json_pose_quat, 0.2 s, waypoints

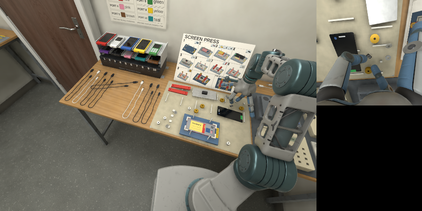R 583 -205 56, 0 -1 -100, 49 -87 1, 21, tips 0 -20 158, 124 0 138, 0 20 158, -124 0 138. Base. Camera 13 173 692, 59 8 -80, 13 -99 0
{"arm": {"position": [0.583, -0.205, 0.056], "rotation": [0.003, 0.968, 0.252, -0.002], "gripper": 0.021, "thumb": [0.000, -0.020, 0.158], "index": [0.124, 0.000, 0.138], "middle": [0.000, 0.020, 0.158], "ring": [-0.124, 0.000, 0.138]}, "base": [0.000, 0.000, 0.000]}

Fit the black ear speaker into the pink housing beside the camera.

{"arm": {"position": [0.582, -0.205, 0.038], "rotation": [-0.001, 0.967, 0.256, 0.003], "thumb": [0.000, -0.021, 0.158]}}
